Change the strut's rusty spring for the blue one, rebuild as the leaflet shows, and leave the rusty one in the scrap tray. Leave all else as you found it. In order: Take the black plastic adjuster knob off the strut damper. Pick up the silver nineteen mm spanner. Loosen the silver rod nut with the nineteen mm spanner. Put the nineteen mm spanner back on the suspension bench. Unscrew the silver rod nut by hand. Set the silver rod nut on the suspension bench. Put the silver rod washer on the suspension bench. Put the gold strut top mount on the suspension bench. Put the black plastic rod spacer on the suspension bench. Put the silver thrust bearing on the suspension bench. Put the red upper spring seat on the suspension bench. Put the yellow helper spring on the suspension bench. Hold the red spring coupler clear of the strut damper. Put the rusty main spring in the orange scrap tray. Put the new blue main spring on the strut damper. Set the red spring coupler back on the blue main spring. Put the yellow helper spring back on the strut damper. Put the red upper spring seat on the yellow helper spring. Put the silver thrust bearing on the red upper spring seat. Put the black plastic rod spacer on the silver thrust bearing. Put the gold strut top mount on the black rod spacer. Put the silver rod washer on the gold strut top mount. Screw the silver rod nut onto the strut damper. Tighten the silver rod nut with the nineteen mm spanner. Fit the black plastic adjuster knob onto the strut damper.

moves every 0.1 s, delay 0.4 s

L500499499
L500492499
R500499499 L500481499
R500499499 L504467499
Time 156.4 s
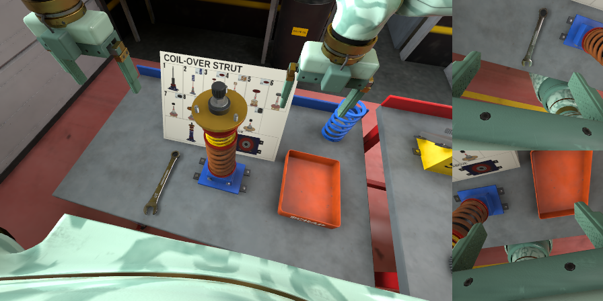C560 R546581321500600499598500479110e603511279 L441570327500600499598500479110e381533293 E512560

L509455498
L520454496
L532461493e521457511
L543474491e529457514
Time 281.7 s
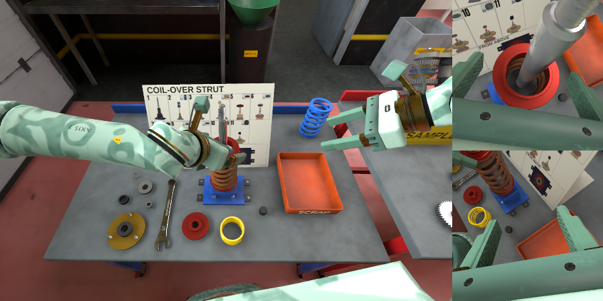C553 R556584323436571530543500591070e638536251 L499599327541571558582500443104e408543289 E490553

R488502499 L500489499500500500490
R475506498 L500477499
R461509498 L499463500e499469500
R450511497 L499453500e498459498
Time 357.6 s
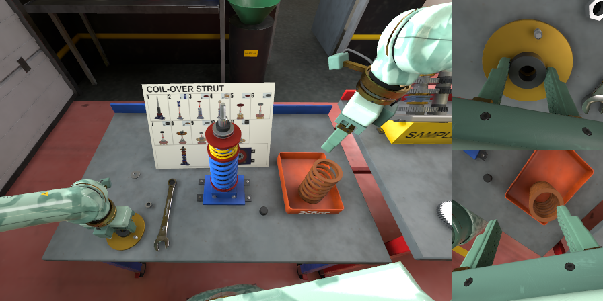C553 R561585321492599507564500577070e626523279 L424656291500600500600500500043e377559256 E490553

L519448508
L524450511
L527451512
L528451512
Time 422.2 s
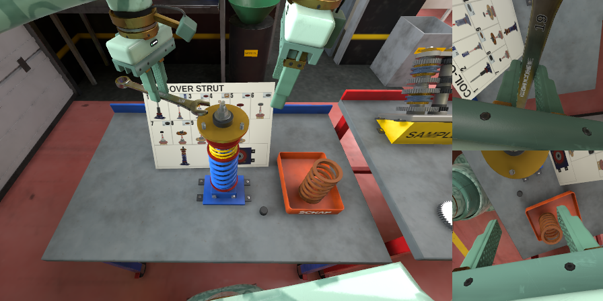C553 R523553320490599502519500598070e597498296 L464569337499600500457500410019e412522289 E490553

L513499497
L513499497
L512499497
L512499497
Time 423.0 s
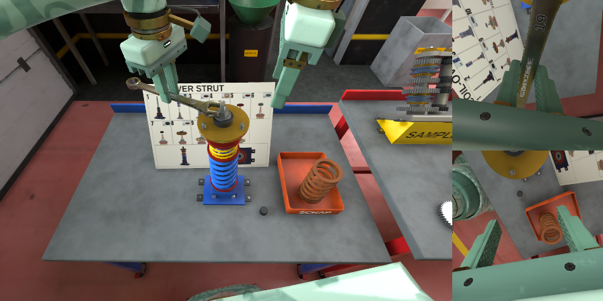C553 R523553320490599502519500598070e597498296 L472569336501600500456500410019e416522291 E490553

hold
hold
L502499501500503500500
L503499504500506500500
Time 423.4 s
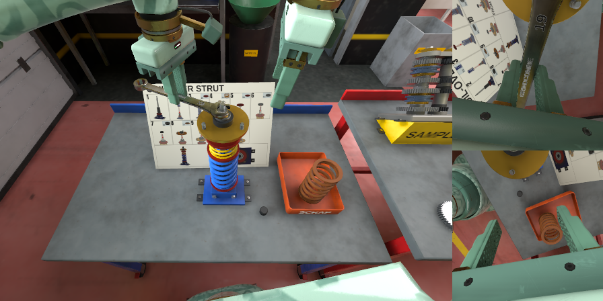C553 R523553320490599502519500598070e597498296 L475569335500600500456500410019e418521292 E490553

L504499506500509500500
L506499508500511500500
L507498509500513500500
L508498510501514500500
L509498510501514500500
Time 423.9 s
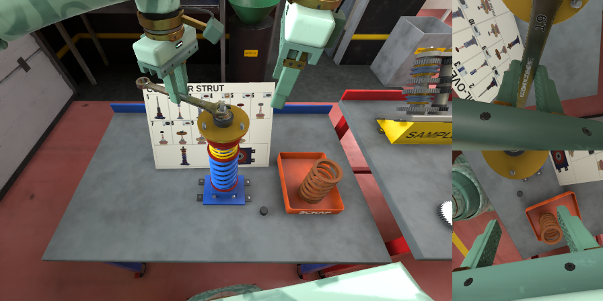C553 R523553320490599502519500598070e597498296 L476569336500600500452500412019e420522292 E490553

L509499509501513500500
L509499508501512500500
R501500500 L509498508501512500500
L509498507501511500500
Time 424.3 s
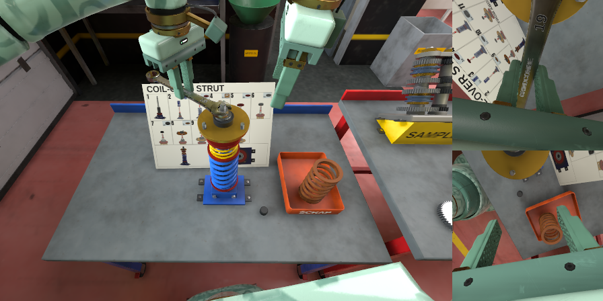C553 R523553320490599502519500598070e597498296 L478569341500600499436499423019e426524294 E490553

L508498506501509499500
L507498504501506499500
L505498503501504499500
hold
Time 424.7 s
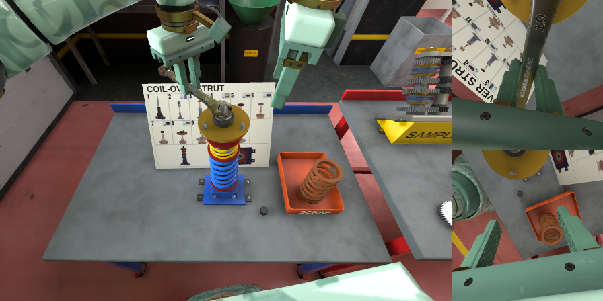C553 R523553320490600502519500598070e597498297 L481569343500600499425499433019e430526295 E490553

hold
hold
R502512498500502500474 L501498500501498500500
R503526496499505500500 L499498497501495500500
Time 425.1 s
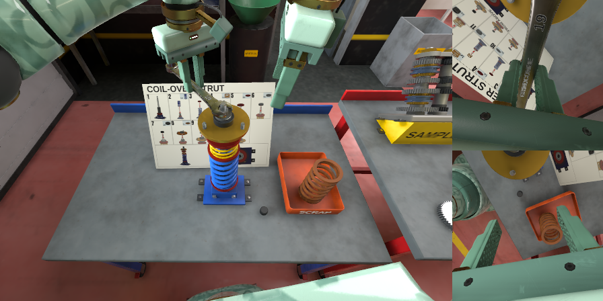C553 R523553320490600502519500598070e598498297 L482569345500600499420499440019e433526296 E490553

R505540494499508499500 L498499496501494499500
R505548491499510498500 L496499496500493499500
R505553489500511498500 L492498501
R506554489500511499500 L487498507
R506555490499511499500 L483498511
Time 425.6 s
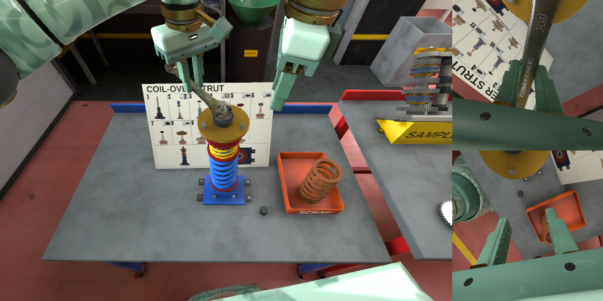C553 R523558319490600502522500598044e598500297 L482569344500600500422499437019e431526295 E490553

R505555490499511499500 L480498512
R505555489499511498500 L474496516
R505555489500511498500 L469497517
R505554490500511498500 L473505511501502500500
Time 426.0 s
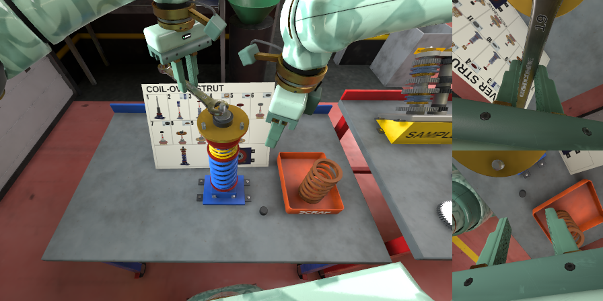C553 R525583315494600502539501592044e598511303 L477569346500600499426500433019e428526295 E490553

R505554490499511499500 L481515501501505500500
R506555490499511499500 L486529491500508501500
R506555490500511499500 L489541483500511501500
R505552491500510499500 L491547477500511500500
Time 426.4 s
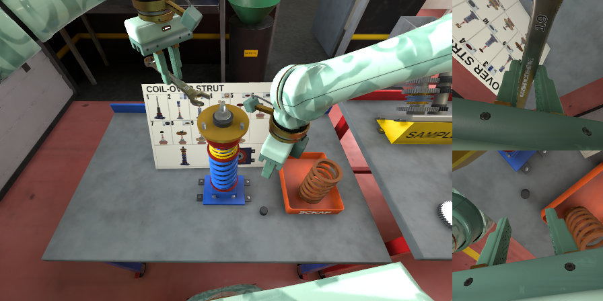C553 R527604311497600501552501586044e596520307 L468568352501600499426500433019e426527294 E490553

R504547492500508499500e497542498 L491546475499511499500
R503539495500505499500 L492546473499511500500
R502529499 L494546471500512500500
R500515500 L494546470500513500500
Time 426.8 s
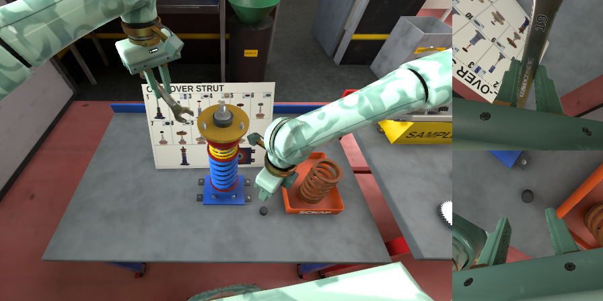C553 R530631306499600500566501575044e591539311 L460582348500600500418500443019e414539292 E490553

R500505500 L493545469499514500500
L494544469499514500500
L495545468500514500500
L495544469500513500500
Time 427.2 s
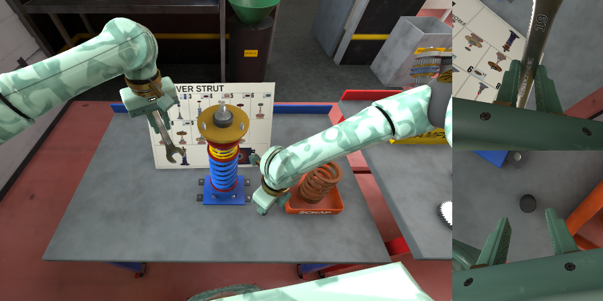C553 R530645304500600499571500570044e590549310 L458600338500600500410500456019e407550287 E490553

L495544468500513500500
L495544468500513500500
L495544469500512500500
L496542474499510500500
